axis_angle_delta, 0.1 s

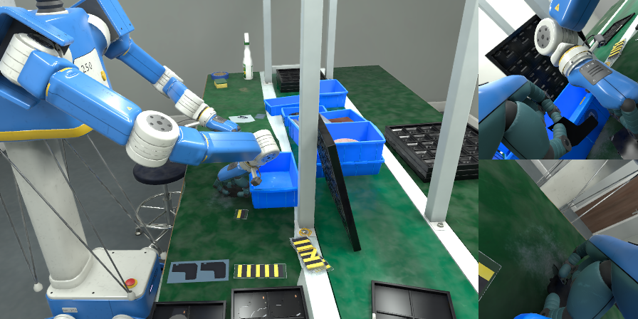R 502 -54 693, 4 22 -97, -96 28 2, 17, tips 17 25 106, 18 68 107, 6 44 63. L 517 18 795, 35 -16 -92, -84 39 -38, 0, tips 17 -40 106, 20 -50 108, 7 -45 63. Base. Camera 607 -1076 1345, -7 89 -46, 100 5 -5

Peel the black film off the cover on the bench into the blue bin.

right position: -0.6 0.2 0.6; rotation: -0.02 0.13 -0.99 0.5; gripper: 2.4; thumb: 0.0 -0.5 0.0; index: 0.0 0.4 0.0; middle: 0.0 0.0 0.0
left position: 0.4 0.0 1.1; rotation: 0.01 -0.17 -0.99 2.5; thumb: 0.1 -1.0 -0.6; index: 0.1 0.9 -0.6; middle: 0.0 0.0 0.0
base: 0.0 0.0 0.0
